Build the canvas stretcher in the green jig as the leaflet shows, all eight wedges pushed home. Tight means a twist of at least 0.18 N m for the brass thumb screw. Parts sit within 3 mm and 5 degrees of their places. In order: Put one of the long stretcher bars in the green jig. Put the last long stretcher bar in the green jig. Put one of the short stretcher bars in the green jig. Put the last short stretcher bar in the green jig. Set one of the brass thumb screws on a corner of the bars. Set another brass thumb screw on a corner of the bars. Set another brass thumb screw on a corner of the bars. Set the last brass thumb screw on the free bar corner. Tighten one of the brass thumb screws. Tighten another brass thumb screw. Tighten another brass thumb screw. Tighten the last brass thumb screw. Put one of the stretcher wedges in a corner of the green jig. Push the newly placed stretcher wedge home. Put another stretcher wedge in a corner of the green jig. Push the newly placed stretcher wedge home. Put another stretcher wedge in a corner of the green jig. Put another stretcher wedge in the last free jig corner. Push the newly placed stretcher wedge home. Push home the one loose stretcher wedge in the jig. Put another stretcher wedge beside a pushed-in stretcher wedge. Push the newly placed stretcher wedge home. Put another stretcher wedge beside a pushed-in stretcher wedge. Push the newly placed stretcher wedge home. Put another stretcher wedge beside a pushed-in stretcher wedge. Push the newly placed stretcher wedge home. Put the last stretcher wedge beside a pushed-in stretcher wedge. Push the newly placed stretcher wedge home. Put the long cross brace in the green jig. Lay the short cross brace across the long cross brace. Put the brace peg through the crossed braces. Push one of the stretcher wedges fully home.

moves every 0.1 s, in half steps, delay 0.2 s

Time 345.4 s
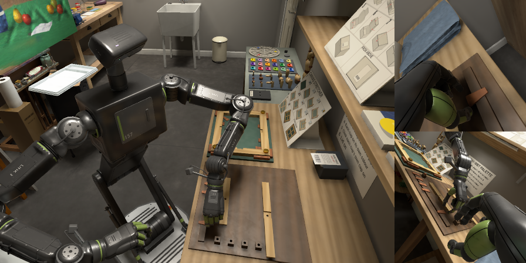C538 R447692362540586531570449551036t515522624i524572625m506572625r490540566l478539559e345645356 L505717396501600500515500599018t515476624i515430625m507456574r490460566l479461560e540647485

L497522504
L497514504
L498508502
hold
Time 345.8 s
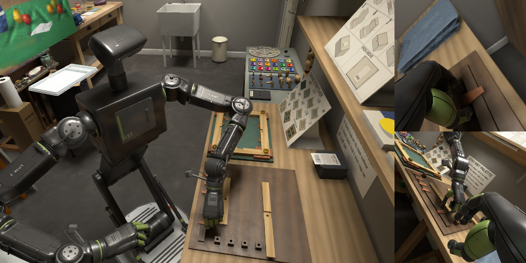C538 R447692362540586531570449551036t515522624i524572625m506572625r490540566l478539559e345645356 L505722396501600499513501599018t515476624i515430625m507456574r490460566l479461560e539650485

hold
hold
Lt500495500i500505500
hold
Lt500495500i500505500
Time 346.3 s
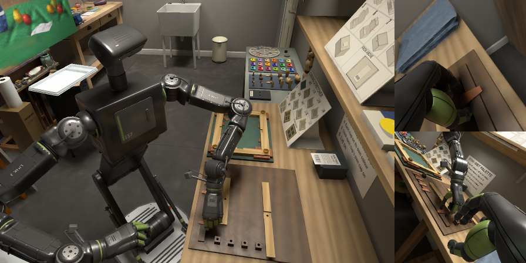C538 R447692362540586531570449551036t515522624i524572625m506572625r490540566l478539559e345645356 L504723395502600499513501599017t515476624i515431625m507456574r490460566l479461560e539651485

Lt500496500i500505500
Lt500496500i500505500
Lt500499500i500501500
Lt501496499i501504499m500500498r500499498l500500499
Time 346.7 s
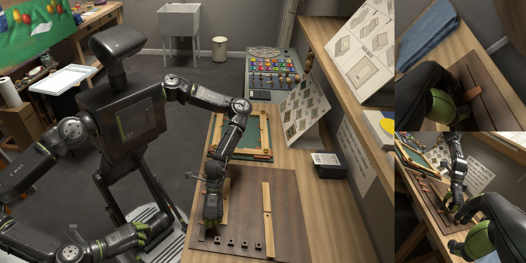C538 R447692362540586531570449551036t515522624i524572625m506572625r490540566l478539559e345645356 L504723396502600499513501599010t515471625i515436626m507456574r490460566l479461560e539651485

Lm500500497r500500497l500500498
Lt501494499i501506499m500500497l500500497
Lm500500497r500500497
Lm500500497l500499498
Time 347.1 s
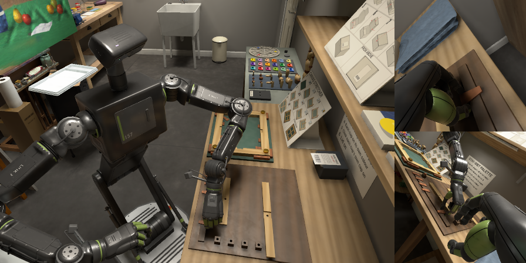C538 R447692362540586531570449551036t515522624i524572625m506572625r490540566l478539559e345645356 L505723396502600499513501599009t515471624i516437626m507456572r490460564l479461558e539651485

hold
Lr500499498l500499499
hold
L499496504
L499494504
